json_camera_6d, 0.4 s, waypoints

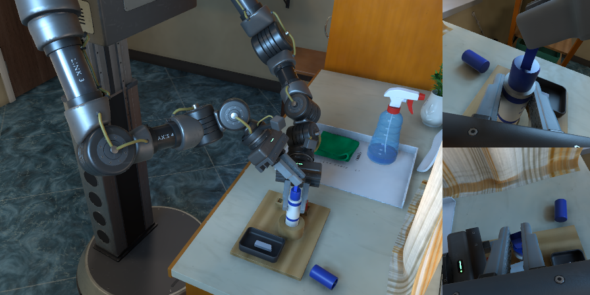R 177 69 1016, 71 70 9, -42 52 -74, 14. L 176 142 1059, -21 82 -53, -97 -13 18, 31. Base. Camera 827, 0 -82 -57
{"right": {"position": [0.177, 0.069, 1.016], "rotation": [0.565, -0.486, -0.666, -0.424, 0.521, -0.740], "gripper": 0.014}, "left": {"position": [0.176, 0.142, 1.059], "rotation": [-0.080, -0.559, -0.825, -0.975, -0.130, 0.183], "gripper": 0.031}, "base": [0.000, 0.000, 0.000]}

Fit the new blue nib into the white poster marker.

{"right": {"position": [0.177, 0.079, 1.023], "rotation": [0.566, -0.485, -0.666, -0.425, 0.521, -0.740], "gripper": 0.000}, "left": {"position": [0.177, 0.142, 1.058], "rotation": [-0.078, -0.563, -0.822, -0.974, -0.132, 0.183], "gripper": 0.000}, "base": [0.000, 0.000, -0.001]}
